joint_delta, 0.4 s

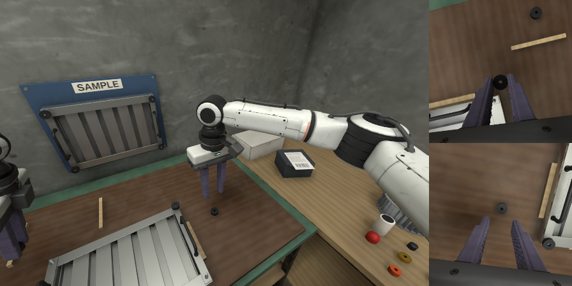R joints 92 27 -88 83 91 -93 -137, 518 -124 106, 0 0 -100, -24 97 0, 38. L joints 115 48 -120 97 96 -89 142, 475 340 113, -3 25 -97, 99 15 0, 25. Torso joints 393. Base. Camera 156 -25 505, 82 -24 -52, -28 -96 0

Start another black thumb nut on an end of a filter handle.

R500500500501500500500500 L495478516539524492609475 B500500500
